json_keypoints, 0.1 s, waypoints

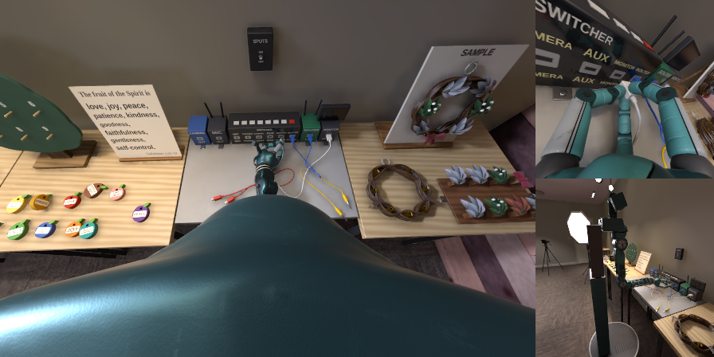R 582 -40 53, 86 -49 -16, -48 -87 12, 5, tips 0 -7 149, 13 8 152, -9 5 151. Base. Head 1 64. Camera 91 2 717, 44 1 -90, 2 -100 0
{"arm": {"points": [479.1, 18.4, 72.6, 587.9, -29.5, 51.9, 575.9, -51.4, 54.8], "thumb": [0.0, -6.9, 149.2], "index": [13.3, 7.7, 151.7], "middle": [-9.0, 5.2, 151.1]}, "base": [0.0, 0.0, 0.000], "head": [0.025, 1.120]}

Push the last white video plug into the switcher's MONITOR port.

{"arm": {"points": [486.2, 20.3, 70.4, 597.3, -23.0, 48.8, 580.7, -53.4, 52.1], "thumb": [0.0, 9.5, 138.7], "index": [-15.1, -8.6, 131.3], "middle": [17.8, -10.7, 130.1]}, "head": [0.028, 1.119]}
